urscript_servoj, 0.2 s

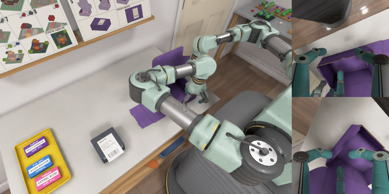R joints 85 32 -96 103 113 -95 6, 486 -123 902, 0 6 -100, -8 100 6, 44, tips 0 -30 133, 26 15 133, -26 15 133. L joints 87 15 -94 120 117 -104 55, 363 -1 934, 1 -2 -100, -13 99 -2, 78, tips 0 47 146, 41 -24 147, -41 -24 147. Torso joints 386. Base. Camera 115 497 1624, 46 -37 -80, -60 -80 2
servoj([1.4819, 0.5600, -1.6688, 1.7960, 1.9760, -1.6657, 0.0987]) # right
rq_move(176) # right
set_thumb([0.000, -0.030, 0.133]) # right
set_index([0.026, 0.015, 0.133]) # right
set_middle([-0.026, 0.015, 0.133]) # right
servoj([1.5227, 0.2585, -1.6492, 2.0911, 2.0391, -1.8126, 0.9664]) # left
rq_move(115) # left
set_thumb([0.000, 0.047, 0.146]) # left
set_index([0.041, -0.024, 0.147]) # left
set_middle([-0.041, -0.024, 0.147]) # left
set_torso([0.386])
set_base([0.000, 0.000, 0.0000])

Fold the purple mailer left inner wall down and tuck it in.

servoj([1.4801, 0.5602, -1.6689, 1.7952, 1.9740, -1.6635, 0.1014]) # right
set_index([0.027, 0.015, 0.133]) # right
set_middle([-0.026, 0.015, 0.132]) # right
servoj([1.4546, 0.4724, -1.5639, 2.0728, 2.0168, -1.8081, 0.6510]) # left
rq_move(157) # left
set_thumb([0.000, 0.034, 0.135]) # left
set_index([0.029, -0.017, 0.135]) # left
set_middle([-0.030, -0.017, 0.136]) # left
set_base([0.000, 0.000, -0.0003])
